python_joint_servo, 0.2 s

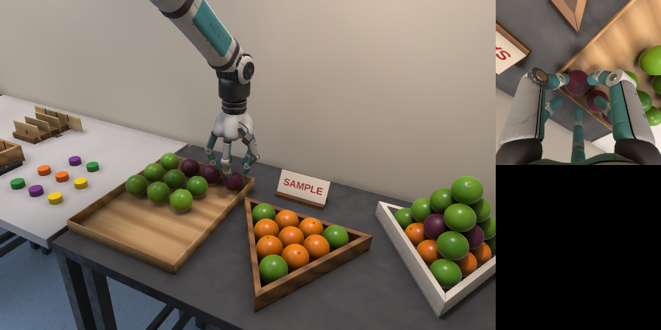R joints -16 73 59 0 48 -90, 711 190 932, 0 0 -100, -28 96 0, 57, tips 0 -37 147, 34 -11 147, 21 30 146, -22 29 147, -35 -11 146. Torso joints 892. Base. Camera 194 -467 1404, 57 66 -49, 77 -64 4
arm.servo_j([-0.283, 1.267, 1.038, 0.002, 0.833, -1.578])
arm.gripper.move(0.057)
arm.move_thumb(0.000, -0.037, 0.147)
arm.move_index(0.034, -0.011, 0.147)
arm.move_middle(0.021, 0.030, 0.146)
arm.move_ring(-0.022, 0.029, 0.147)
arm.move_little(-0.035, -0.011, 0.146)
torso.move(0.892)
base.move(0.000, 0.000, 0.000)

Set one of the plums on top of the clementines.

arm.servo_j([-0.282, 1.311, 0.999, 0.002, 0.827, -1.579])
arm.move_thumb(0.000, -0.036, 0.147)
arm.move_index(0.034, -0.012, 0.147)
arm.move_little(-0.034, -0.011, 0.146)
